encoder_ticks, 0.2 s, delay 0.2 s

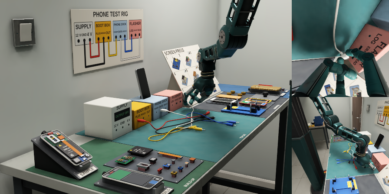R joints 40 25 52 -3 -80 -38, 479 -273 31, 58 -2 -82, 82 -1 58, 27, tips 0 29 107, 22 13 152, -9 5 152. Torso joints 819. Base. Camera -381 1265 454, 57 -79 -22, -81 -59 -1
2499,2330,2636,2008,1139,1620,27,0,29,107,22,13,152,-9,5,152,819,0,0,2048

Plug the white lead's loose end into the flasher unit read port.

2463,2254,2762,2004,1063,1910,24,0,29,107,21,11,152,-8,4,151,819,0,0,2048
